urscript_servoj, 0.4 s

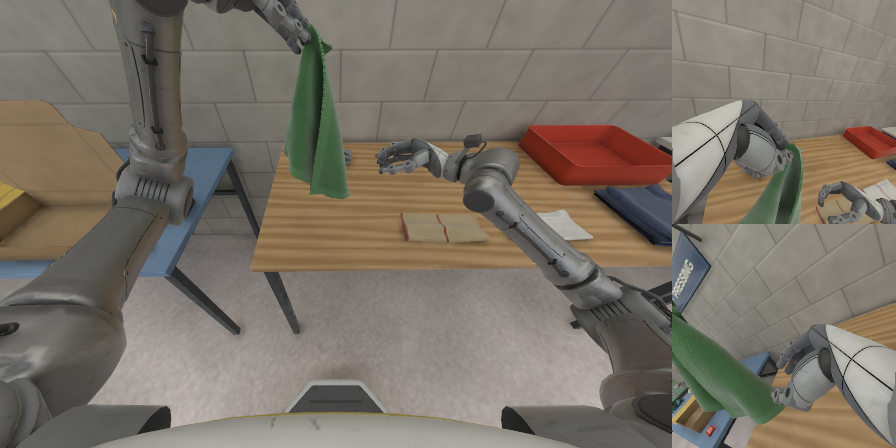R joints 28 50 -21 126 62 -42 80, 619 -119 299, -1 94 -34, 100 2 3, 30, tips 15 28 134, 25 74 135, 7 74 135, -11 74 131. L joints 68 29 -7 120 55 -99 78, 627 54 546, 12 -72 -68, -98 1 -18, 0, tips 18 -48 132, 20 -64 136, 7 -61 136, -11 -55 131. Torso joints 727. Base. Head 0 49. Camera 134 -1 622, 66 0 -75, 0 -100 0
servoj([0.4870, 0.8662, -0.3731, 2.1935, 1.0809, -0.7292, 1.4013]) # right
rq_move(182) # right
set_thumb([0.015, 0.028, 0.134]) # right
set_index([0.025, 0.074, 0.135]) # right
set_middle([0.007, 0.074, 0.135]) # right
set_ring([-0.011, 0.074, 0.131]) # right
servoj([1.1784, 0.4975, -0.1283, 2.0950, 0.9520, -1.7345, 1.3622]) # left
rq_move(255) # left
set_thumb([0.018, -0.048, 0.132]) # left
set_index([0.020, -0.064, 0.136]) # left
set_middle([0.007, -0.061, 0.136]) # left
set_ring([-0.011, -0.055, 0.131]) # left
set_torso([0.727])
set_base([0.000, 0.000, 0.0000])
set_head([0.0013, 0.8481])

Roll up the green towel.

servoj([0.4868, 0.8679, -0.3725, 2.1921, 1.0842, -0.7278, 1.3988]) # right
rq_move(181) # right
set_middle([0.007, 0.073, 0.135]) # right
servoj([1.1836, 0.5065, -0.1199, 2.0659, 1.0065, -1.7223, 1.2909]) # left
set_thumb([0.021, -0.074, 0.118]) # left
set_index([0.021, -0.041, 0.126]) # left
set_middle([0.006, -0.050, 0.130]) # left
set_ring([-0.011, -0.056, 0.131]) # left
set_base([0.000, 0.000, 0.0001])
